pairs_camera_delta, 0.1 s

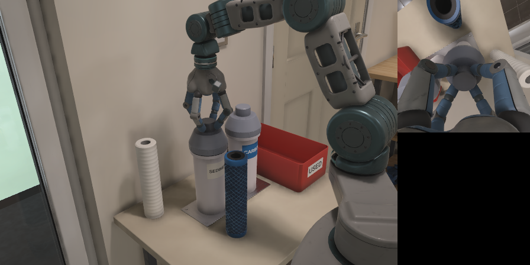R 25 -29 1035, 4 90 44, -86 -19 47, 38, tips 0 -29 156, 30 0 157, 0 28 156, -26 0 156. Camera 716, -5 -90 -43

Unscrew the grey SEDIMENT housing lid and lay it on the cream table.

position x=+0 y=+1 z=-4 rotation rx=-1.5 ry=-24.9 rz=-12.8 grip=-15 thumb thumb_x=+0 thumb_y=+24 thumb_z=-12 index index_x=-38 index_y=+0 index_z=-23 middle middle_x=+0 middle_y=-35 middle_z=-20 ring ring_x=+35 ring_y=+0 ring_z=-22
